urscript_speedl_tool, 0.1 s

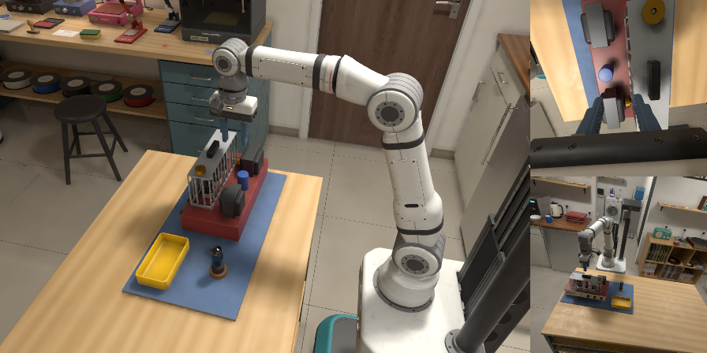R -67 618 879, 1 100 0, -96 0 29, 42. Base. Camera 1698, 1 65 76, 100 -2 0

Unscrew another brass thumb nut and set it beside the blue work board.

speedl(in_tool([0.061, 0.014, -0.015, 0.03, -0.05, 0.63]), a=5)
rq_move(158)
set_base([0.000, 0.000, 0.00])
